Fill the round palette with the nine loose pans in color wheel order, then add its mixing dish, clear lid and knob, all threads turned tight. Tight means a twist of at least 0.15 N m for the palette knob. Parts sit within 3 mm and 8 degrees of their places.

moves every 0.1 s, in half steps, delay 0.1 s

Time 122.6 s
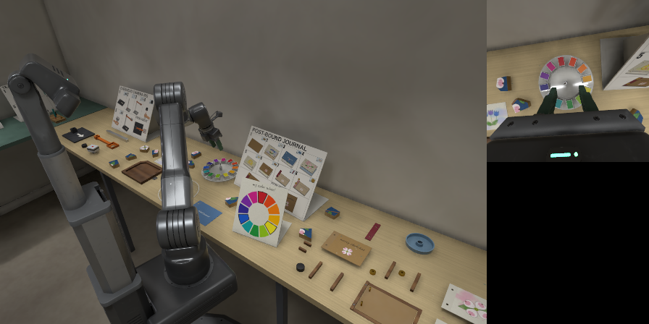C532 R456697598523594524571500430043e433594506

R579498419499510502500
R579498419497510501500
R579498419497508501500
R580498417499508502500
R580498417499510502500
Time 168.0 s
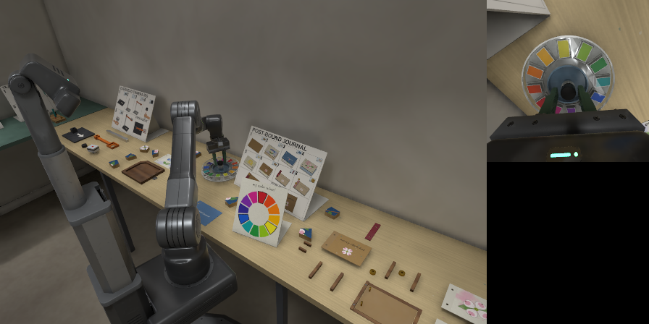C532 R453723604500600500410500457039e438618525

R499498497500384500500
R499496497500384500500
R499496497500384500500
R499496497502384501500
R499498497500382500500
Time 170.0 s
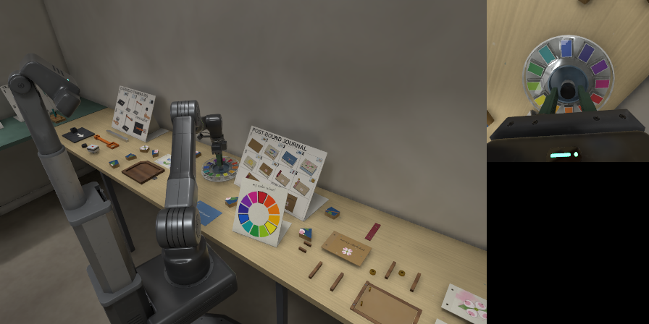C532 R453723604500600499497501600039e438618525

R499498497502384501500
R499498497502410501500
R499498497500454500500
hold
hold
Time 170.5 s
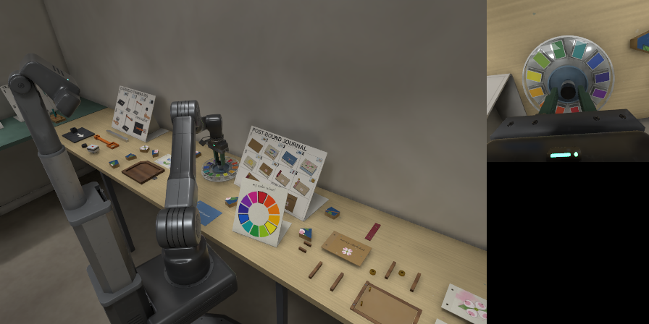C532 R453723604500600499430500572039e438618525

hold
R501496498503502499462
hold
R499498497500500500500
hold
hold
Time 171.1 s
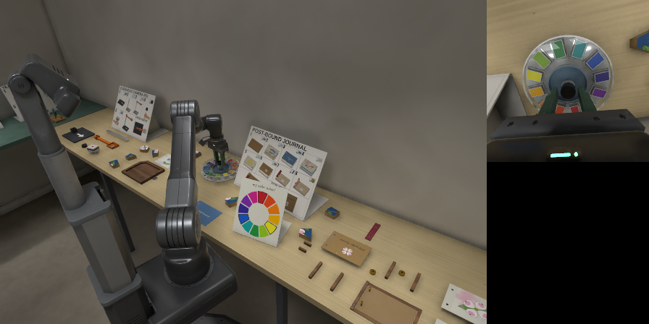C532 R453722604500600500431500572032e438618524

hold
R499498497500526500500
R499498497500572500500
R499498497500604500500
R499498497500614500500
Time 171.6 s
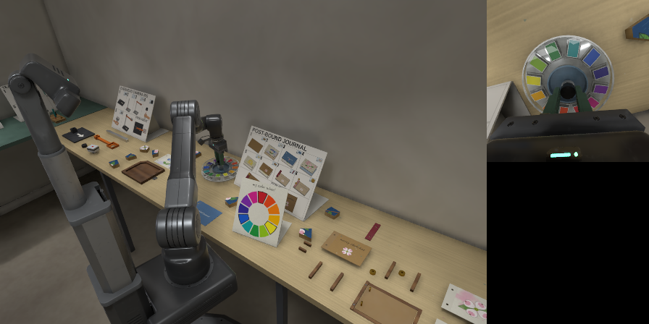C532 R453723604500600500450500587029e438618525

R499498497500616500500
R499498497500618500500
R499498497500618500500
R499498497500616500500
R499498497500616500500
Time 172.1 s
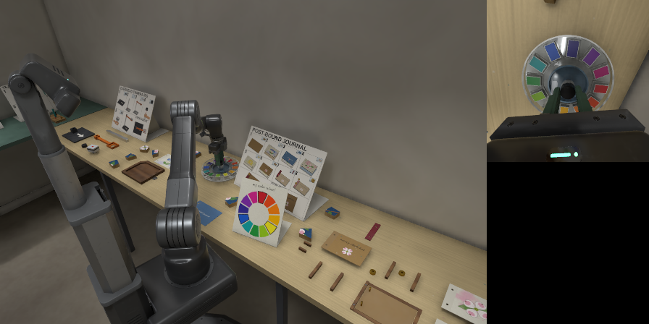C532 R453723604500600500552500585029e438618525

R501498498500618500500
R501498498500618500500
R501498498500616500500
R501498498500616500500
R501498498501618498500
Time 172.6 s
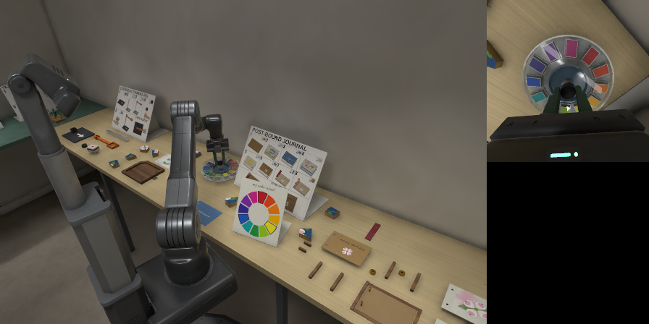C532 R453723604500600500600500495029e438618525

R501498498501618498500
R501498498500616500500
R501498498500616500500
R501498498501618498500
R501500498500618500500
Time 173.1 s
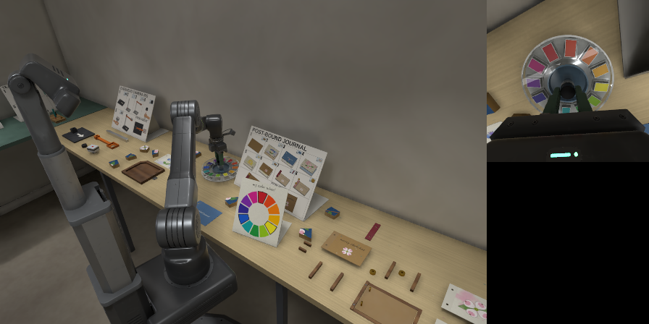C532 R453723604500600500543500410029e438618525

R501500498500616500500
R501500498500616500500
R501500498500618500500
R501500498500618500500
R501500498500616500500
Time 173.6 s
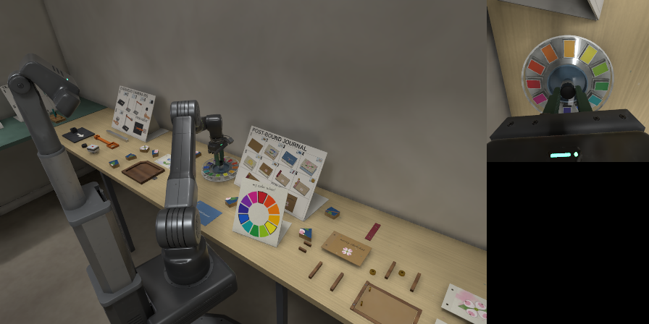C532 R453723604500600500440500420029e438618525

R499500497500590500500
R499500497500546500500
hold
hold
hold
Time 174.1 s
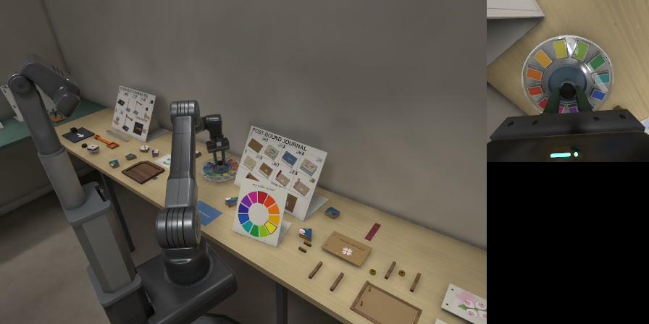C532 R453723604500600500404500471029e438618525

R501500498500500500510
R501500498500500500509
hold
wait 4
R499496497
R499496497500474500500
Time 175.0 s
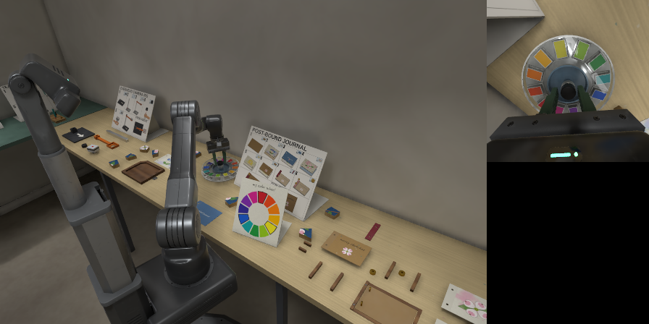C532 R453723604500600500404500471038e438618525

R499496497500428500500
R499498497500394500500
R499498497500384500500
R499498497500384500500
R499498497500384500500
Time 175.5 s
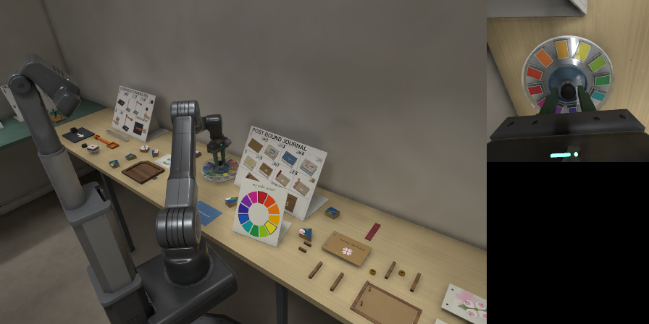C532 R453723604500600500442500418038e438618525

R499496497500382500500
R499496497500382500500
R499498497500384500500
R499498497500384500500
R499498497500384500500
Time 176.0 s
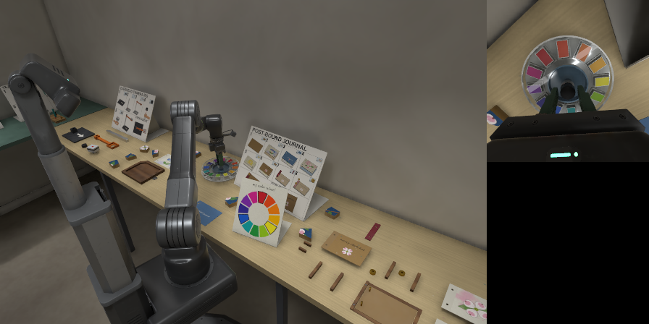C532 R453723604500600500545500411038e438618525

R499498497500384500500
R499498497500384500500
R501498498500382500500
R501496498500382500500
R499496497500384500500
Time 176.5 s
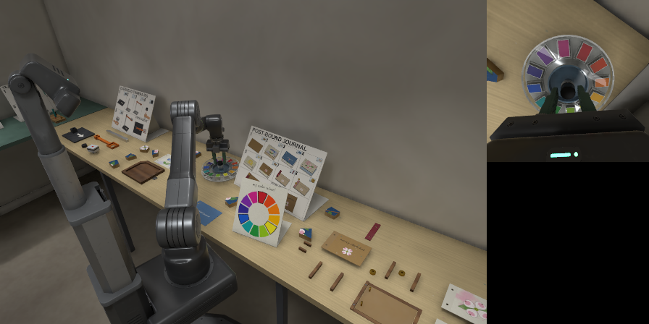C532 R453723604500600500600500497038e438618525

R499498497500384500500
R499498497500384500500
R499498497500384500500
R499496497500382500500
R499498497500382500500
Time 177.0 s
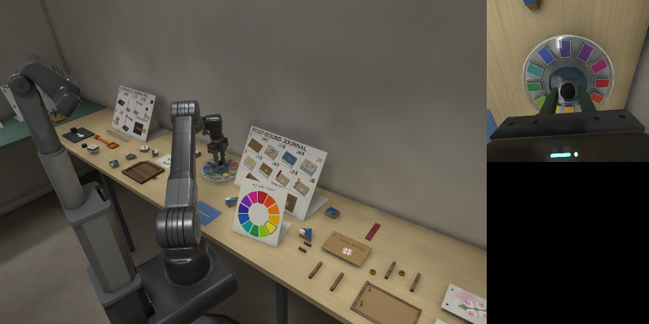C532 R453723604500600500550500587038e438618525

R501498498502384501500
R499498497502384501500
R499496497501384498500
R499498497501408498500
R499498497500454500500
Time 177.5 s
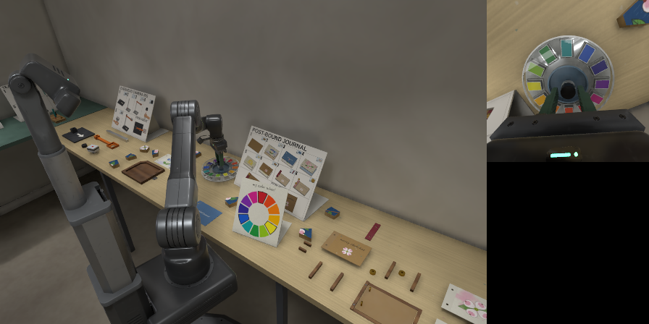C532 R453723604500600500447500585038e438618525

R501498498
hold
hold
R499498497500500500462
hold
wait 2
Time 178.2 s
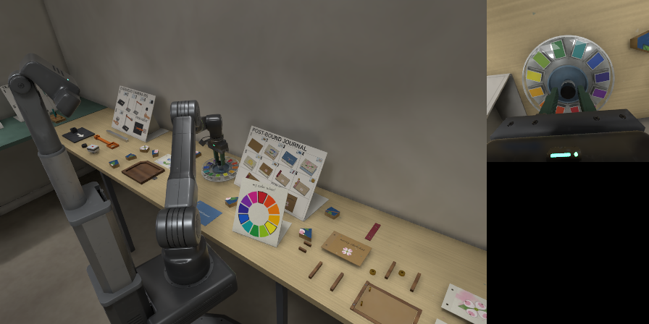C532 R453723604500600500431500572038e438618525

hold
hold
R499498497502526501500
R499498497502572501500
R499498497500606500500
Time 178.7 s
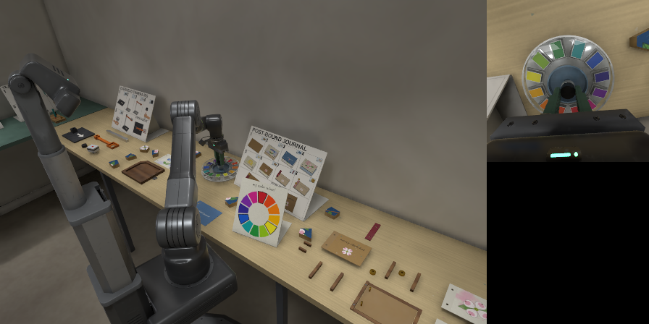C532 R453723604500600500436500577028e438618525

R499498497500616500500
R499498497500616500500
R499498497500616500500
R499498497500616500500
R499498497500616500500
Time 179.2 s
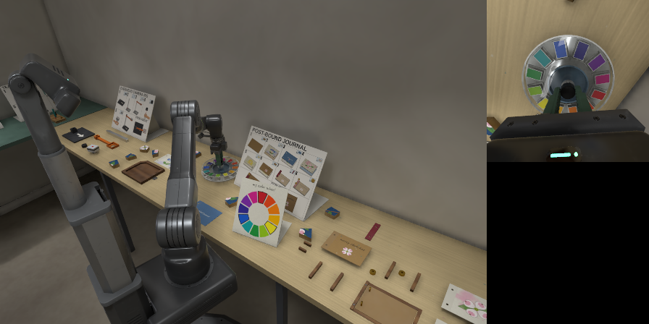C532 R453723604500600500533500594028e438618525

R499498497500618500500
R499498497500618500500
R500498500500616500500
R500498500500616500500
R501498498500616500500
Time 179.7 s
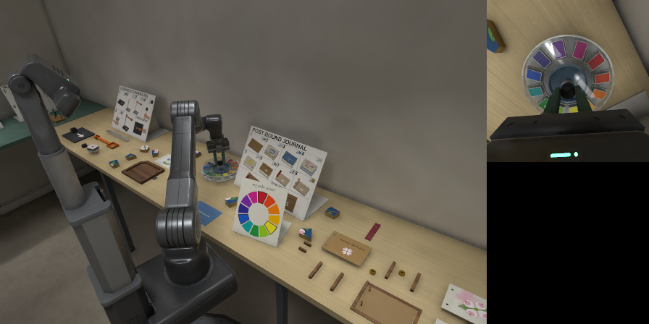C532 R453723604500600500599500516028e438618525

R501498498500616500500
R501498498500618500500
R501498498500618500500
R501498498500616500500
R501498498500616500500
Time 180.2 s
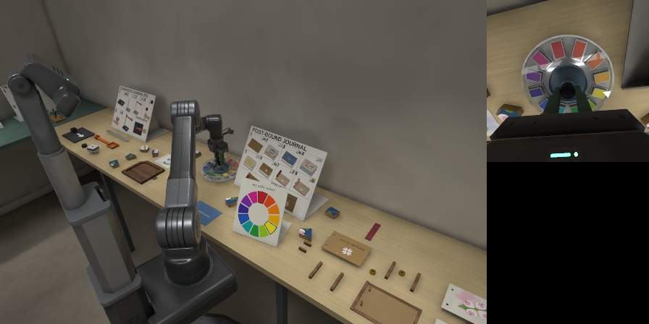C532 R453723604500600500560500420028e438618525

R501498498500618500500
R501498498500618500500
R501498498500616500500
R501498498500616500500
R501498498500616500500
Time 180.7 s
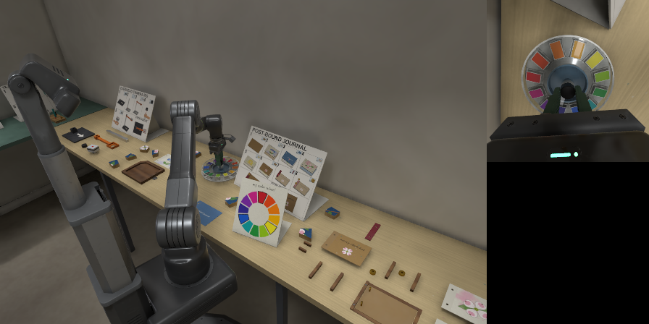C532 R453723604500600500459500409028e438618525

R501498498500616500500
R499498497500592500500
R499498497500546500500
hold
hold
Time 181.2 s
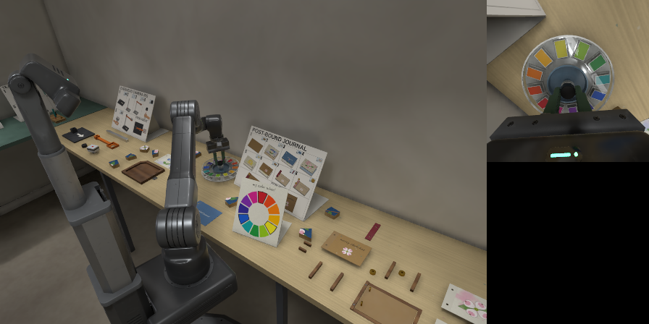C532 R453723604500600500405500470028e438618525

R499498497500500500510
hold
hold
hold
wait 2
R501498498500492500500
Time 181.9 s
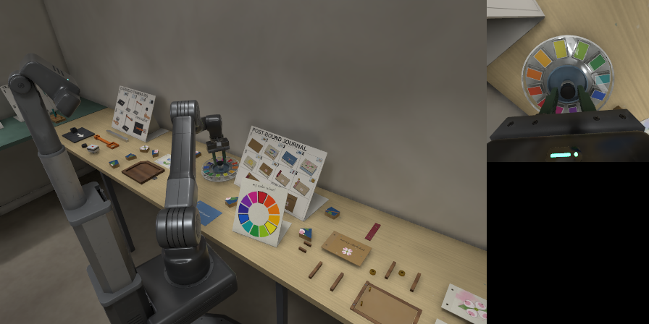C532 R453723604500600500404500471038e438618525

R501498498500452500500
R499498497500410500500
R499496497500388500500
R499496497500384500500
R499498497500384500500
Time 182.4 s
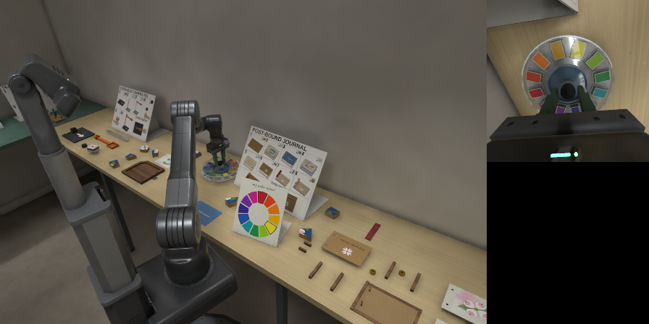C532 R453723604500600500434500425038e438618525

R499498497500384500500
R499498497500384500500
R501498498500384500500
R501498498500384500500
R499498497500384500500
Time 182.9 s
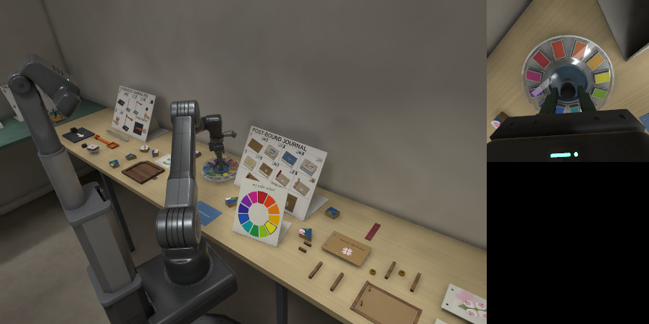C532 R453723604500600500534500406038e438618525

R499498497500384500500
R499498497500384500500
R499498497500384500500
R499496497500384500500
R499496497500384500500
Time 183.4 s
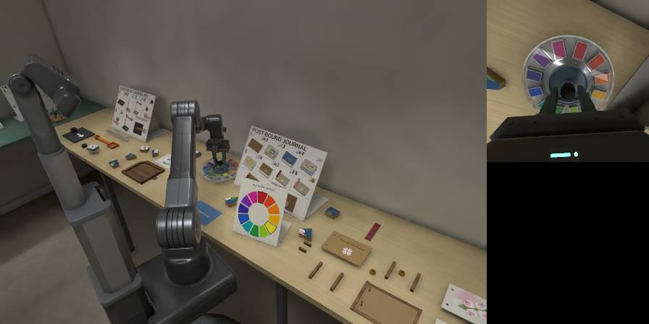C532 R453723604500600500599500485038e438618525

R499498497501384498500
R499498497501384498500
R499498497500384500500
R501498498500384500500
R501498498500384500500
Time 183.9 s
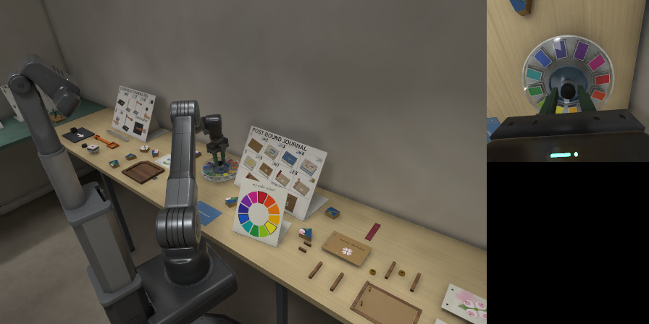C532 R453723604500600500560500580038e438618525

R499498497500384500500
R499498497500384500500
R499498497500384500500
R499498497500390500500
R499498497502430501500
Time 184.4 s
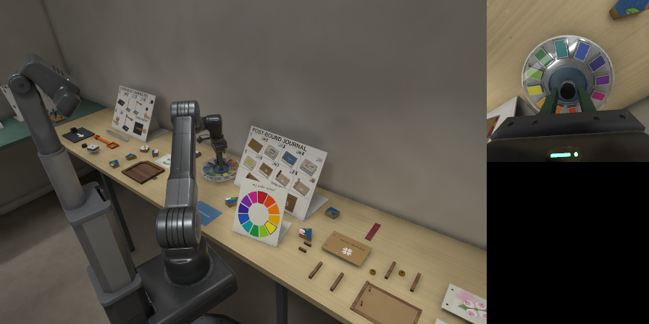C532 R453723604500600500459500591038e438618525

hold
hold
hold
R501498498500500500462
hold
hold
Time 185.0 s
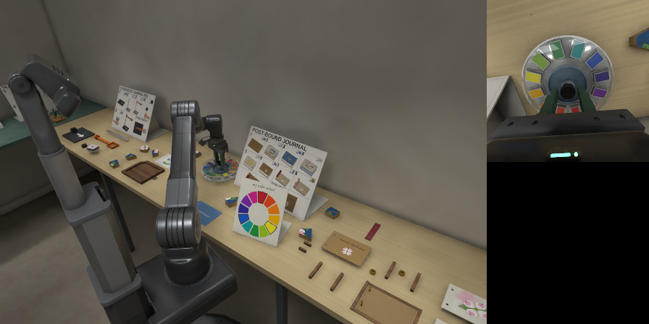C532 R453723604500600500433500574038e438618525

hold
hold
hold
R499496497501508498500
R499496497501548498500
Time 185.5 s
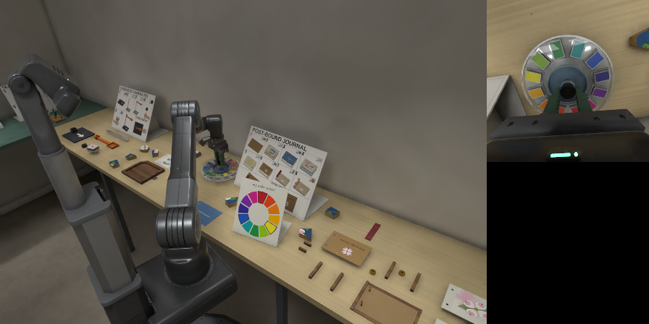C532 R453723604499600500433500574028e438618525

R499496497500590500500
R499498497500612500500
R499498497500616500500
R499498497500616500500
R498498499500616500500
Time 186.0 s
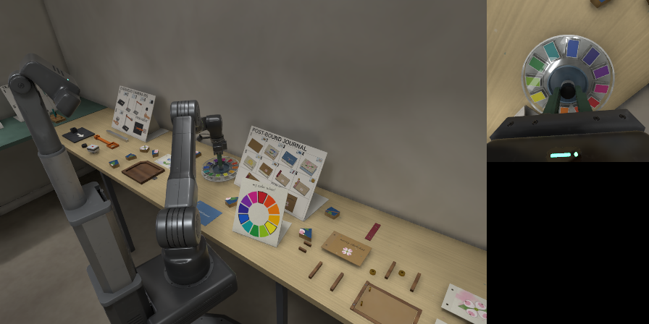C532 R453723604500600500503500600028e438618525

R498498499500616500500
R498498499500616500500
R498498499502616501500
R498498499502616501500
R500498500502616501500
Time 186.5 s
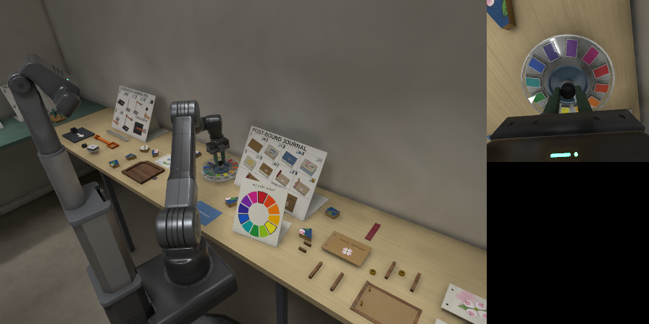C532 R453723604500600500589500545028e438618525

R500498500502616501500
R500498500502616501500
R500498500502616501500
R500498500502618501500
R500498500502618501500
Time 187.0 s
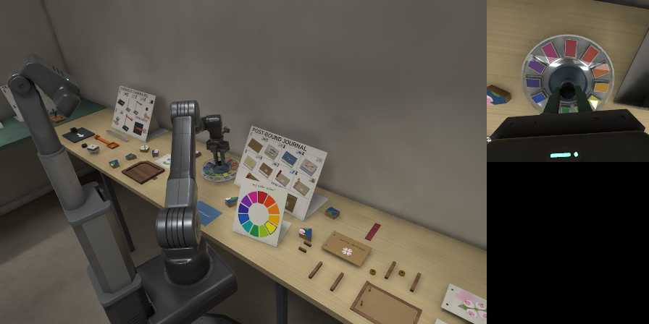C532 R453723604500600500582500443028e438618525

R501498498502616501500
R501498498500616500500
R501498498501616498500
R501498498501616498500
R501498498500616500500
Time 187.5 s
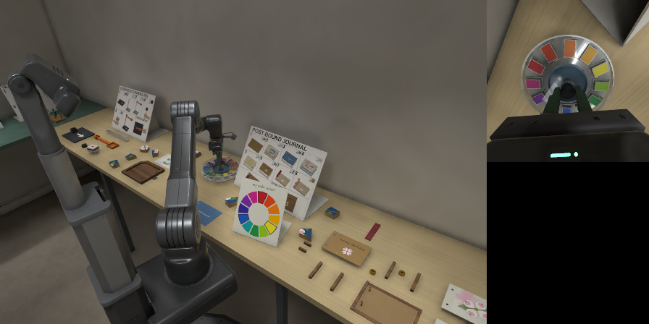C532 R453723604500600500489500401028e438618525

R501498498500616500500
R501498498501616498500
R501498498501608498500
R501498498501570498500
hold
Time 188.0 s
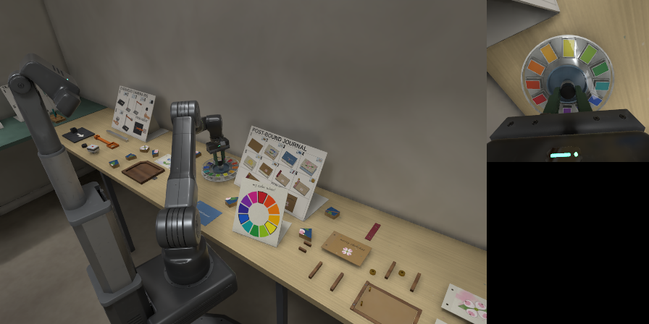C532 R453723604500600500408500460028e438618525

hold
hold
R500498496501500498510
hold
hold
hold
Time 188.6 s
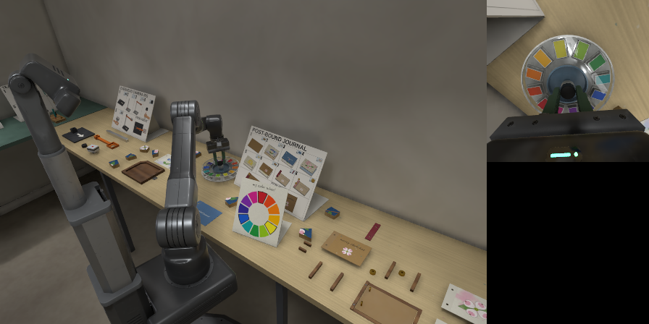C532 R453723604500600500404500471039e438618525

R498498499500474500500
R498498499500430500500
R499498497500398500500
R499496497500386500500
R501498498500384500500
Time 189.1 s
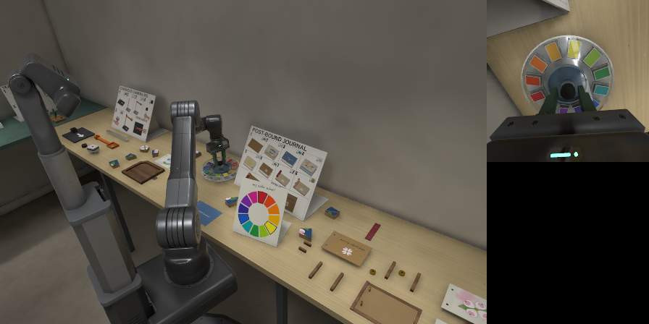C532 R453723604500600500426500433038e438618525

R501498498500384500500
R499498497500384500500
R499496497500384500500
R499498497500386500500
R499498497500386500500
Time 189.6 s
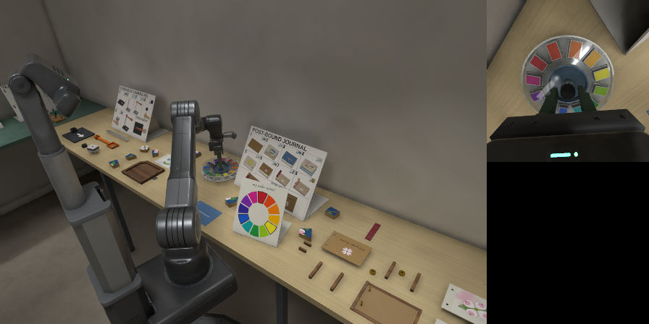C532 R453723604500600500523500403038e438618525

R499498497500384500500
R499498497500384500500
R499498497500386500500
R501498498500386500500
R501498498500384500500
